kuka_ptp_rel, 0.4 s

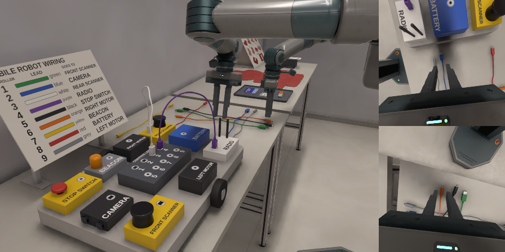R joints 75 38 -101 112 71 -76 59, 517 -172 46, 0 0 -100, -31 95 0, 28. L joints 90 27 -109 102 85 -81 -5, 576 153 122, -3 17 -99, 98 18 0, 28. Torso joints 823. Base. Camera -22 1100 542, 57 -72 -39, -78 -62 0

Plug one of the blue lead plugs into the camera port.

R: PTP_REL {A1 -1.53, A2 -0.70, A3 -1.22, A4 -2.01, A5 -1.62, A6 1.94, A7 -0.41}
L: PTP_REL {A1 -0.20, A2 -0.05, A3 -0.08, A4 -0.06, A5 -0.20, A6 0.14, A7 0.06}
SET_torso({t1 1.5})
